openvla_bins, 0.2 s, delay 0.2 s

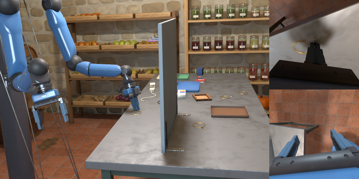R -315 128 1275, 27 96 -4, -96 28 2, 94. L 11 110 1913, 28 96 0, 70 -20 69, 4. Base. Camera 1394, -5 -97 -24

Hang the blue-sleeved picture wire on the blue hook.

128 128 128 128 128 128 255 128 128 128 128 128 128 0 128 128 128
